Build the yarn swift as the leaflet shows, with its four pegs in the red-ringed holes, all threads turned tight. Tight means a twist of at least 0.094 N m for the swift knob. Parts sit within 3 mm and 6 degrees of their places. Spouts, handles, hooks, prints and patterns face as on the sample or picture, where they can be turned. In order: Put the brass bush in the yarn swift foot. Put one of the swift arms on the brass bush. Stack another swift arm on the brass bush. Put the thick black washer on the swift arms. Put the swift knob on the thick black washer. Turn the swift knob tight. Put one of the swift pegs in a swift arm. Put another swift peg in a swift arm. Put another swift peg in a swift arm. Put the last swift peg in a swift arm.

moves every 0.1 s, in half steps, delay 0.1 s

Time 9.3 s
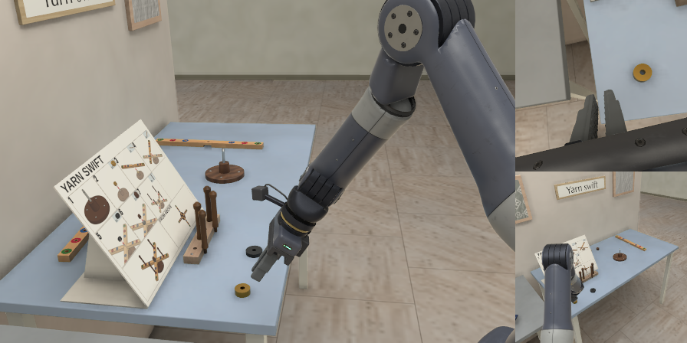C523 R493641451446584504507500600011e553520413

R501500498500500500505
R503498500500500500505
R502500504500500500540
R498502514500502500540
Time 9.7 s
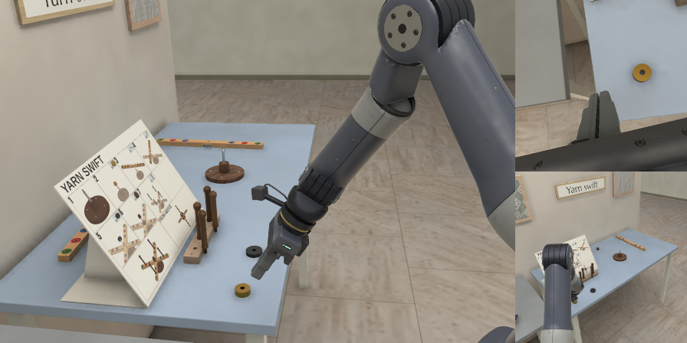C523 R493641451446584504507500600001e553520413

R499506533500506497540
R498508556501510496540
R495514571500510494540
R490522570500510494533
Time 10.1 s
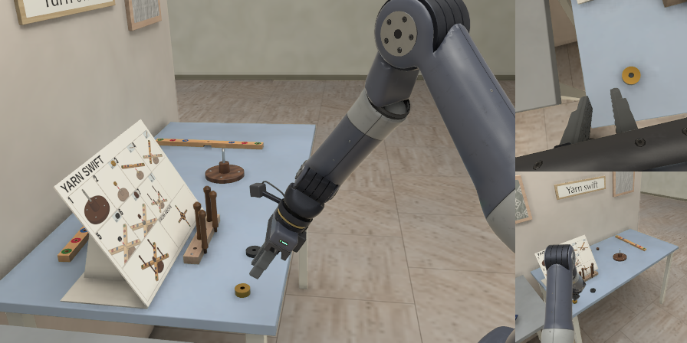C523 R492642458448585506511500599031e552523416

R489528553500508497500
R491526526
R496518507500502500500
hold
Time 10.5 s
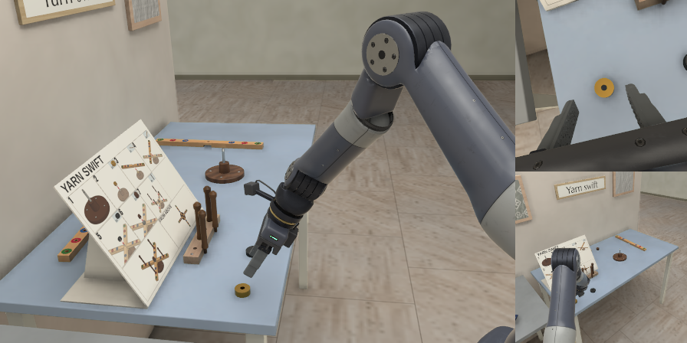C523 R490648470450587508516500599064e549531423

R501500498
hold
hold
R496510499
R492524501
